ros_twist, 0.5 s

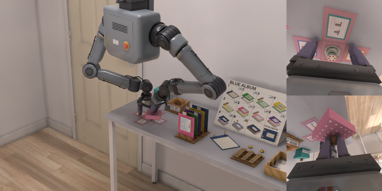R 126 -40 133, 2 52 -85, -100 3 0, 20. L 174 90 27, 0 0 -100, -17 99 0, 89. Base. Camera -1353 -1715 1185, 59 71 -39, 77 -64 0

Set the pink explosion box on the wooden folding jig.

right_twist: {linear: {x: 0.000, y: 0.000, z: 0.000}, angular: {x: 0.00, y: 0.00, z: 0.00}}
right_gripper: {position: 0.010}
left_twist: {linear: {x: -0.030, y: -0.005, z: -0.034}, angular: {x: 0.00, y: 0.00, z: 0.00}}
left_gripper: {position: 0.089}
cmd_vel: {linear: {x: 0.000, y: 0.000}, angular: {z: 0.000}}
